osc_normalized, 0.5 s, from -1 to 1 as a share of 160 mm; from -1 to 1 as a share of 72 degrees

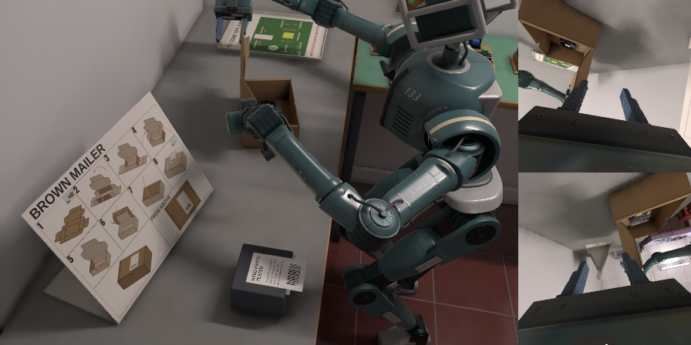R 565 -327 177, 14 83 -54, -98 17 2, 60. L 543 63 179, 26 -82 -52, 95 31 0, 59. Base. Camera 539 1081 946, -3 -73 -69, -100 4 1

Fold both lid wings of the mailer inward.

[-0.247, 0.396, -0.058, 0.004, -0.004, 0.116, -0.10, -0.188, -0.432, -0.060, 0.005, 0.004, -0.116, -0.08, 0.000, 0.000, 0.000]
